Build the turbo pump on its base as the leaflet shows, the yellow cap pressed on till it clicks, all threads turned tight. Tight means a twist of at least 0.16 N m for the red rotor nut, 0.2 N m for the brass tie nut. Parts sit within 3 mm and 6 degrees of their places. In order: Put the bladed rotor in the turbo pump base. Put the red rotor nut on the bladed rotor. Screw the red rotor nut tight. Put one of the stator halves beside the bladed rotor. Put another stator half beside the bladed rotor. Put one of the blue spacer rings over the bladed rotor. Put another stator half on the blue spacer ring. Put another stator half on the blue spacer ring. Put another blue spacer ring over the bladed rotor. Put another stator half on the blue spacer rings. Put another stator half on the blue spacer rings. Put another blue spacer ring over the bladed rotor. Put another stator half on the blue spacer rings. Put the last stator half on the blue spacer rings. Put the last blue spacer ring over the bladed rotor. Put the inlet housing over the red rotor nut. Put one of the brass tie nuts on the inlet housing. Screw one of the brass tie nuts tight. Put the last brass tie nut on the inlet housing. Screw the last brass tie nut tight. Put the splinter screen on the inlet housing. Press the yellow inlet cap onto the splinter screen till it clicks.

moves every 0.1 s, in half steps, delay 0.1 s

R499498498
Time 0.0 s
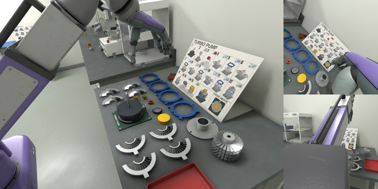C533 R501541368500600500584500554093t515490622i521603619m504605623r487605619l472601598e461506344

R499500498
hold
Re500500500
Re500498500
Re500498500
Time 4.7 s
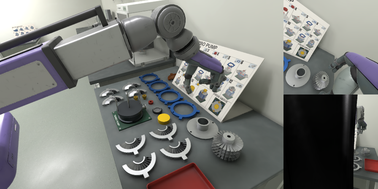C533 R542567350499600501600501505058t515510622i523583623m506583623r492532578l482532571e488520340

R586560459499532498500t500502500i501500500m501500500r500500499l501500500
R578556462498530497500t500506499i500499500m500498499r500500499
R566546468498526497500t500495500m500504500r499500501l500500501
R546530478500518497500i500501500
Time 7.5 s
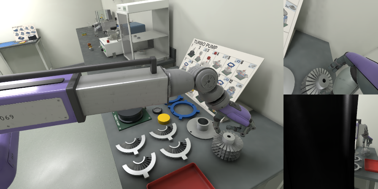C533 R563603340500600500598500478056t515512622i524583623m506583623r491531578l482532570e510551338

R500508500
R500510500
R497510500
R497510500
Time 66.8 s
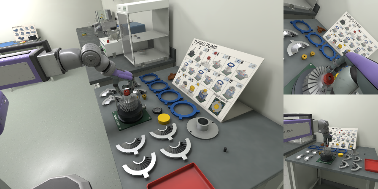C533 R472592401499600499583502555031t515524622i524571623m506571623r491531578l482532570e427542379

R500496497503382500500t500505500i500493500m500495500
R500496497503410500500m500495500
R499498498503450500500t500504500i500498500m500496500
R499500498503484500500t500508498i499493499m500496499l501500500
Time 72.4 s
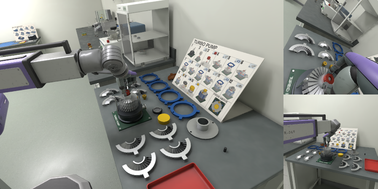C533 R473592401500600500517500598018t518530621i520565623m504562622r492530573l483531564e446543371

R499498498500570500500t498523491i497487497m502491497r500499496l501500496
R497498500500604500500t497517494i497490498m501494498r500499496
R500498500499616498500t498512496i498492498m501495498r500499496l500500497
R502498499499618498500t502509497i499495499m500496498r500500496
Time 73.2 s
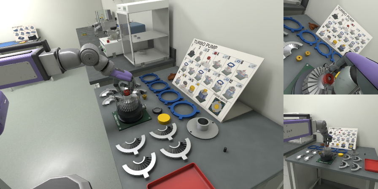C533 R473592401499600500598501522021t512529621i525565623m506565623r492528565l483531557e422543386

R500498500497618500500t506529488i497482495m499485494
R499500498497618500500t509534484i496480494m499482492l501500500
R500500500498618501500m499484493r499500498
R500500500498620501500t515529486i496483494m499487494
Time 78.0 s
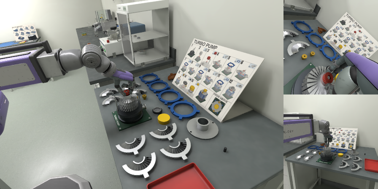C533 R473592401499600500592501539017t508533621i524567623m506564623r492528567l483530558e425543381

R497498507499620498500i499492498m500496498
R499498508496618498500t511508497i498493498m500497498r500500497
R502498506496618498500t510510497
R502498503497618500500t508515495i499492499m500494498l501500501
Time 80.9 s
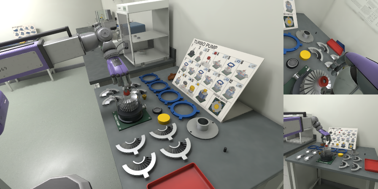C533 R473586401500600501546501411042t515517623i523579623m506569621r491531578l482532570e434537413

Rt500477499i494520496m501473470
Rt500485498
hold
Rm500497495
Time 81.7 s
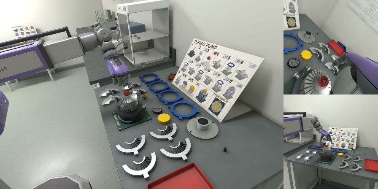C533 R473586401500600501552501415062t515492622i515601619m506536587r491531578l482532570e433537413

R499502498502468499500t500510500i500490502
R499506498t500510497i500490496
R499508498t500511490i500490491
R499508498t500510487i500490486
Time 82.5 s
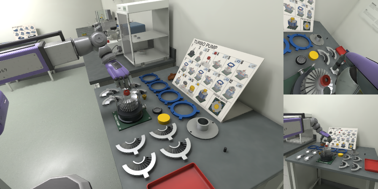C533 R473589401500600501568500427024t516518607i516576606m506536587r491531578l482532570e428540408

R499506498t500502500i501496499m500500499
R499508498t500508499i501489497m500499497r500499496l501500498
R499508498t500502500i500498500m501500500r500500499l500501501
R499508498t500500499i499503501m500501501
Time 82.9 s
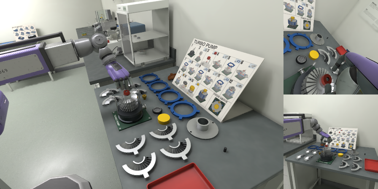C533 R473590401501600501568500427014t516524605i517569604m506535585r492531577l482532569e428541408

R499508498r500500501
R499508498
R499506498l500500501
R499506498
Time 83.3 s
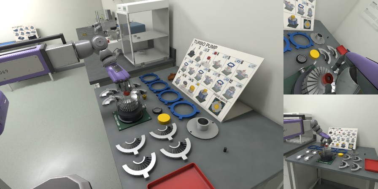C533 R472592401500600501568500427019t516522605i517574605m506537587r492531578l482533570e428542408

R499506498
R499508498t501503499i501496500
R499508498t501506500i501493500
R499506498498500501500t501510499i501490499
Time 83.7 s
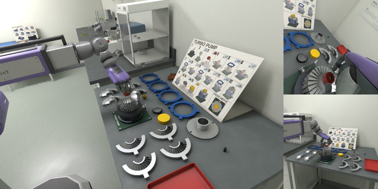C533 R472594401501600501568500427016t517523604i517573605m506537587r492531578l482532571e427544408

Rt500510500i501490499
R500500500500502500500t500506500i500496500
Rt501504497i502492496m500499498r500500498l501500499
R500500497500502500500t502513492i504483489m500498496r500499496l501499496
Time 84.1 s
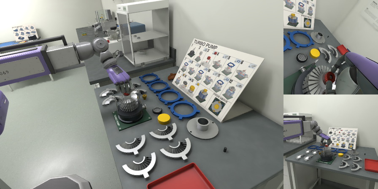C533 R472594401500600500568500426008t517529605i517567606m506537587r492531578l482532570e428544409

R500500497500502500500t503521488i505476483m500498496l502499496
Ri503481488m500498496r500499496l502499496
Rt503526486i502479487m501498496r500499496l502500496
Rm501499496r500499496l501499496
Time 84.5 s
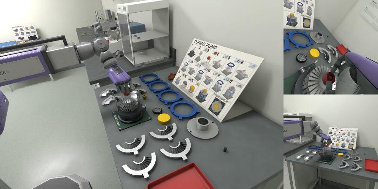C533 R473594401500600500567500426006t516528605i519564604m506534582r492530574l483531566e428544409

R498502497500502500500m500499496r500499496l501499496
R498502497500510500500t504525484i504478485m500499496r500499496l500499496
R499502498500520500500m500499496r500499496
R499502498500526500500m500499496r500499496l500500498
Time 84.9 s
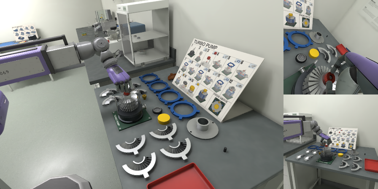C533 R473594401501600500564500424005t516529605i519564604m507533577r492529570l484530560e428544409

R498502497500526500500m500499496r500499496l501501498
R498502497501526502500
R498504497501528502500t507524484m500500497r500500497l500501499
R499504498500528500500
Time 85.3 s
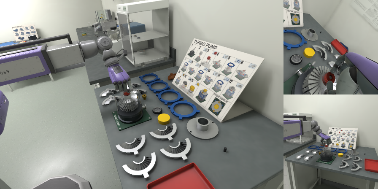C533 R472594401501600500551500414003t514529606i520564604m507532573r492528566l484531557e432544412

R499504498500528500500
R500504497501528502500t507525483i503478487m500501498r500501498
R500504497501528502500
R500504497500526500500
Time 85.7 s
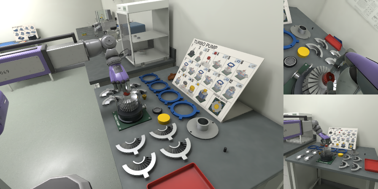C533 R472594401501600500535500406003t513530606i520564604m507532570r492528565l483531557e436544415

R499504498500528500500t509524482r500500498
R499506498501528502500
R499506498501528502500
R499506498501522502500
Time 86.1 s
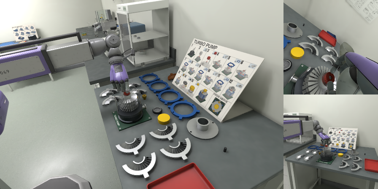C533 R472594401501600500519500402003t513530606i520564605m507533570r492529564l483531557e440544417

R500500497500494500500
hold
Rt511524481
hold
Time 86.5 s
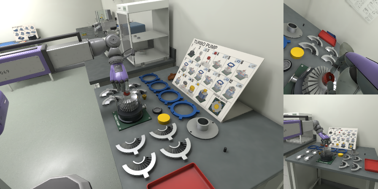C533 R472594401501600500521499402003t513530606i520564605m507533570r492529564l483531557e440544417

hold
R500500497500496500500t508519490i502485492
R500498497500490500500t502505498i500496499r500500499
R503498498502490499500t499499500i499501500r500500501
Rr499500500
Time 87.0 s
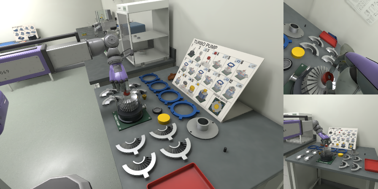C533 R472593401501600499525499403003t515530607i521563605m507533570r492529564l483531557e439544417

Rt499499500i499502500r500500499
Rt500498500i500502501r500500499
Rt500495500i500504501
Rt501493499i499507500m500501507r500500503l500499504
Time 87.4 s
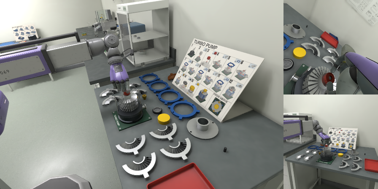C533 R473593401501600500526500403006t514528606i520566605m507533570r492529565l483531557e438544416

Rt502493500i498508500m500501511r499501506l500500504
Rt502497499m500502511l499501507
Rt502499499i498503500m500503509l500500505
R499494498m499502506r500502505l500500506
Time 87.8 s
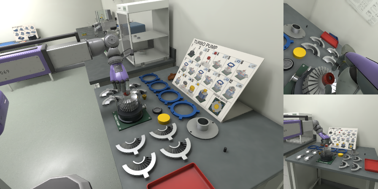C533 R473594401501600500526500403018t515521606i518574606m507534581r492529570l482531562e438544416

R499484498m499501504r500502505l500500505
R499474498m500501503r500501503l500500505
R499472498r500501503l500501502
R499476498l500501502
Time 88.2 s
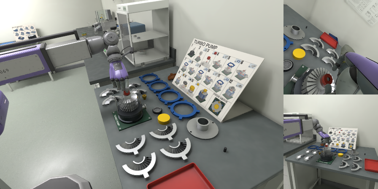C533 R473590401501600500526500403019t516521605i517574606m506536586r492531576l482531568e438542416

Rl500501502
Rl500501502
hold
R499498498
hold
Rt501499502i499502503
Rt502493509i498510511
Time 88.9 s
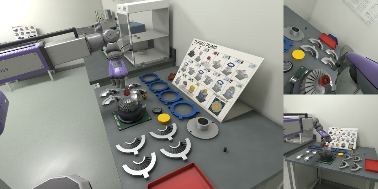C533 R472588401501600500526500403019t516521605i517574606m507536587r492532578l482532570e438539416

Rt500482515i498521513
Rt499474514i500522509
Rt498478508i501517503
Rt499486502i501509499
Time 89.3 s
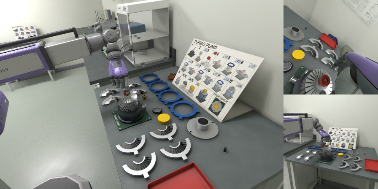C533 R473588401501600500526500403046t517504620i515594619m507536587r492532578l482532570e438539416

Rt499494500
hold
R499496498t499499500
R501478494500496500500
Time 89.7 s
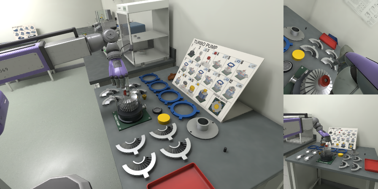C533 R473588401501600500526500403064t516490622i516603619m507536587r492532578l482532570e438539416

R501454487501490502500t500502500i500499500
R502456472500478503500t500505500i500496501
R505480458500468503500t500508500i500493502
R506508449498462501500t500510500i500491503
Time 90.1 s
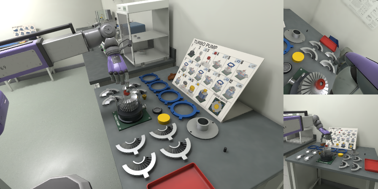C533 R473582399500600500533500406062t515492622i516602619m507536587r492532578l482532570e437534414

R506524449498458501500t500511500
R505530448497458502500t500511500i500494501
R506532449497458502500t500511500i500494501
R506534449498460501500t500509500i500492501
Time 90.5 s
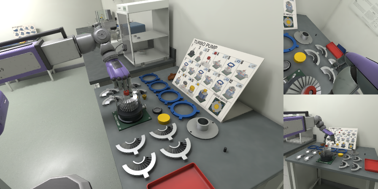C533 R474585389498600499557500418045t515505622i516592622m507536587r492532578l482532570e433537402

R505536448498460501500t500507500i500492501
R505534448498458501500t500505500i500491501
R506534449498458501500t500504500i500491500
R506534449498460501500t500504500i499490500
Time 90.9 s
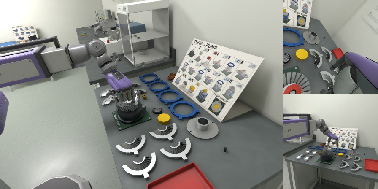C533 R476592379497600497578500437030t515515622i516583623m507536587r492532578l482532570e429542389

R506534449498460501500t500505500i499489500
R506534449497458500500t500506500i500495500
R506534449497458500500t500506500i500496500
R504534451497460500500t500500499i500496500
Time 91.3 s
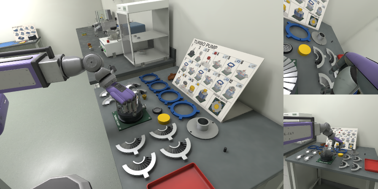C533 R477599370497600494592500461018t515520622i515571623m507536587r492532578l482532570e427548376

R504534451497460500500t501511497i502483497m500499498r500499498l501500499
R506534449497460500500t500501500i500499500m499500500r500499500l501500501
R506534449497460500500t500503500i500499500l500500501
R505534448497458500500t499498501i499509501m500500501
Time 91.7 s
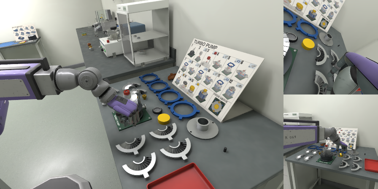C533 R478606360499600492599500488005t516528621i516560622m506536586r492531577l482532570e426554364

R503534449497458500500
R504534451497458500500
R506534452497460500500
R506528457497466500500
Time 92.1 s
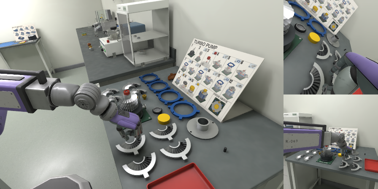C533 R480613350502599490599500516011t515526622i515569623m506536587r492531578l481532571e427559350

R504522463497472500500
R499514478497482500500
R499506491
hold
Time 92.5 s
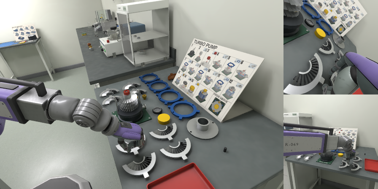C533 R481618343504599489594500535012t515526622i515569623m506536587r492531578l481532571e430564340

hold
R498514501
R498530501t500502500i500497499
R498540501500498500500t500503500i500495500
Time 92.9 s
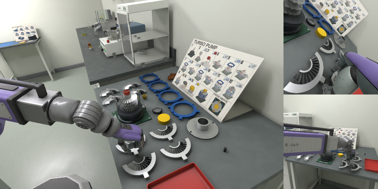C533 R481620343504599488593500536012t515526622i515569623m506536587r492531578l481532571e430564340

R500536500t501514496i502484497m500499497r500500497l501500498
R500522500t500502500i500499500m500501500r499500500l501500500
Rt501509498i501493499m500500499r500500499l501500499
Rt500497502i499506501m500501501r500500501l500500501
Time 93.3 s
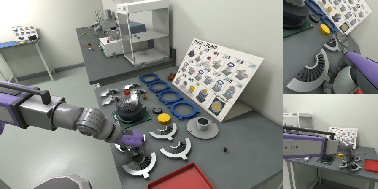C533 R481626343504599488593500537002t515532621i516562622m506536586r491531577l482532570e430570340

Ri500503500m500500501
Rt501513495i502486496m500499499r500500498l501500499
Rt504532485i506466487m500498496r500499496l502500497
Rt506541475i509458477r500499496l502499496
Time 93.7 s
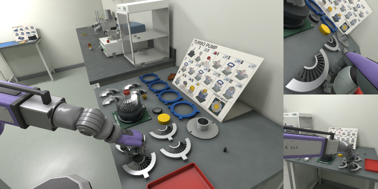C533 R481626343504599488593500537000t515534621i516560622m506536586r492531577l482532569e430570340

Rt506539476m500498496r500499496l502499496
Rt507541475i509459476m500498496r500499496l501499496
Rm500499496r500499496l501499496
Rm500499496r500499496l501500496
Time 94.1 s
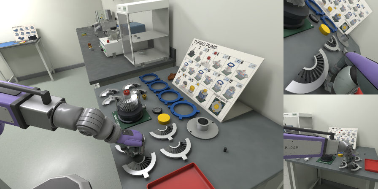C533 R481626343504599488593500537000t515535621i516559622m506533580r492530572l483530564e430570340

Rm500499496r500499496l501500496
Rm500499496r500499496
R499484498m501499496r500499496l500500497
R499460498m501499496r500500496
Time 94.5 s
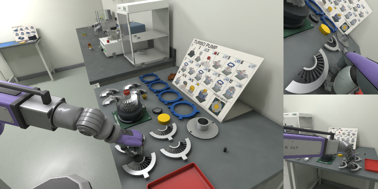C533 R481626343504599488593500537000t515535621i516559622m506532575r492529568l483530559e430570340

R498438501
R500424503m500500497r500500497l501501499
R501420512
R503420522
